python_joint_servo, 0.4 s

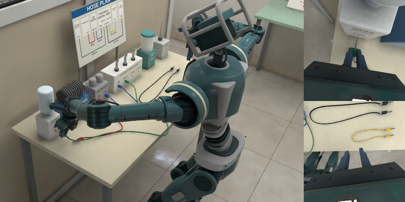R joints 45 97 -35 124 99 -92 19, 322 -403 1026, 6 1 -100, 20 -98 0, 31. L joints 95 52 -121 86 -99 48 -140, 562 337 850, 33 0 -94, 0 -100 0, 13. Torso joints 396. Base. Camera -397 1269 1977, 40 -72 -57, -84 -53 8
right.servo_j([0.781, 1.696, -0.609, 2.169, 1.724, -1.610, 0.323])
right.gripper.move(0.031)
left.servo_j([1.656, 0.910, -2.108, 1.506, -1.724, 0.831, -2.439])
left.gripper.move(0.013)
torso.move(0.396)
base.move(0.000, 0.000, 0.000)

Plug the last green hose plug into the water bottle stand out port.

left.servo_j([1.636, 0.865, -2.088, 1.423, -1.680, 0.831, -2.491])
left.gripper.move(0.000)
